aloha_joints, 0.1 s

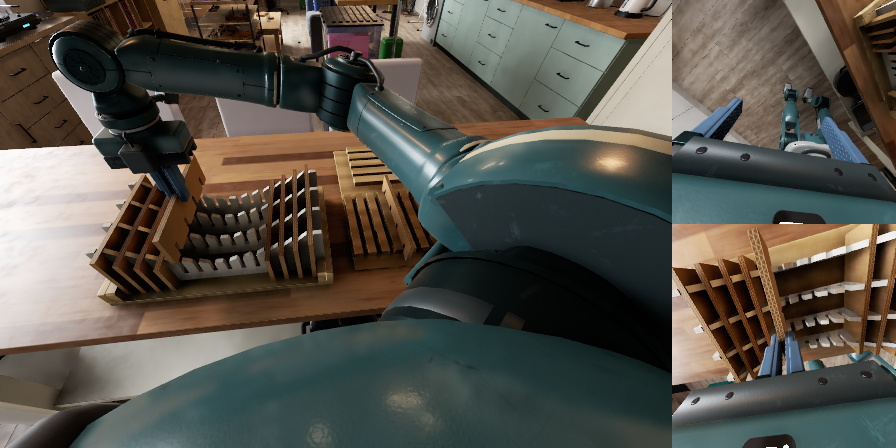R joints 87 25 -77 82 86 -102 95, 519 -109 155, -1 0 -100, -63 -77 0, 7. L joints 126 62 -91 123 121 -106 65, 319 243 294, 0 0 -100, 0 -100 0, 110. Torso joints 455. Base. Head -46 49. Camera 84 -56 465, 46 -47 -75, -72 -70 0
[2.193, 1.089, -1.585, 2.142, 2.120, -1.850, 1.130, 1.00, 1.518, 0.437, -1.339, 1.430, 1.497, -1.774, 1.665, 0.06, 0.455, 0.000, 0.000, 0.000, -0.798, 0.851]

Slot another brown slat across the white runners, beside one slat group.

[2.193, 1.088, -1.585, 2.141, 2.121, -1.849, 1.131, 1.00, 1.509, 0.406, -1.345, 1.389, 1.479, -1.755, 1.652, 0.00, 0.455, 0.000, 0.000, 0.000, -0.797, 0.851]
